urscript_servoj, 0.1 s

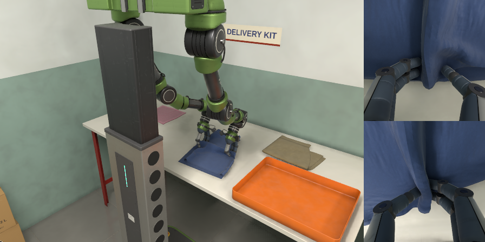R joints -14 21 48 8 -108 12, 476 -111 817, 0 0 -100, 100 3 0, 5, tips 0 -12 141, 12 11 143, -12 9 145. L joints -16 20 50 12 -108 18, 470 89 820, 1 0 -100, -100 -3 -1, 37, tips 0 40 145, 12 -14 146, -12 -15 146. Torso joints 790. Base. Camera -731 -862 1704, 66 62 -43, 68 -73 -2
servoj([-0.2358, 0.3694, 0.8441, 0.1409, -1.8928, 0.2032]) # right
rq_move(246) # right
set_thumb([0.000, -0.012, 0.141]) # right
set_index([0.012, 0.011, 0.143]) # right
set_middle([-0.012, 0.009, 0.145]) # right
servoj([-0.2763, 0.3571, 0.8718, 0.2048, -1.8907, 0.3081]) # left
rq_move(180) # left
set_thumb([0.000, 0.040, 0.145]) # left
set_index([0.012, -0.014, 0.146]) # left
set_middle([-0.012, -0.015, 0.146]) # left
set_torso([0.790])
set_base([0.000, 0.000, 0.0000])

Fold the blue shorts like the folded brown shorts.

servoj([-0.2349, 0.3751, 0.8236, 0.1415, -1.8819, 0.2004]) # right
rq_move(255) # right
set_thumb([0.000, 0.005, 0.134]) # right
set_index([0.012, -0.002, 0.138]) # right
set_middle([-0.012, -0.008, 0.137]) # right
servoj([-0.2764, 0.3629, 0.8494, 0.2034, -1.8777, 0.3055]) # left
rq_move(187) # left
set_index([0.012, -0.010, 0.146]) # left
set_middle([-0.012, -0.012, 0.146]) # left
set_base([0.000, 0.000, -0.0001])
